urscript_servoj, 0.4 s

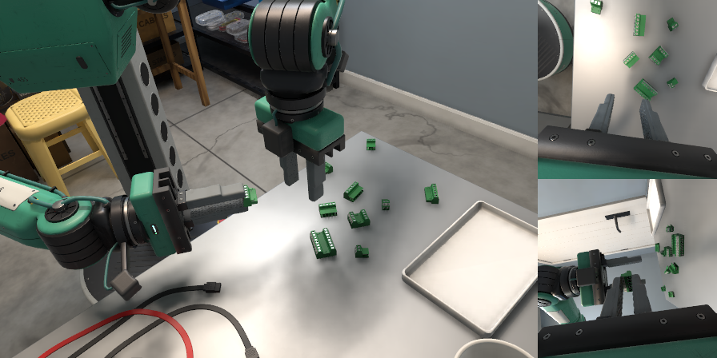R joints 63 -18 -73 49 -36 38 1, 550 424 115, -19 98 0, 0 0 -100, 14. L joints -29 115 15 104 109 -70 -28, 509 511 97, -1 0 -100, 74 67 -1, 37. Torso joints 575. Camera 939 514 473, -76 -9 -64, -2 99 -12
servoj([1.1025, -0.3176, -1.2807, 0.8626, -0.6301, 0.6560, 0.0197]) # right
rq_move(223) # right
servoj([-0.5056, 2.0097, 0.2633, 1.8109, 1.8940, -1.2252, -0.4834]) # left
rq_move(168) # left
set_torso([0.575])

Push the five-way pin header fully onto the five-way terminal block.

servoj([1.1005, -0.3189, -1.2794, 0.8594, -0.6296, 0.6585, 0.0168]) # right
rq_move(255) # right
servoj([-0.3777, 1.9509, 0.0701, 1.8570, 1.8421, -1.1692, 0.1559]) # left
set_torso([0.577])
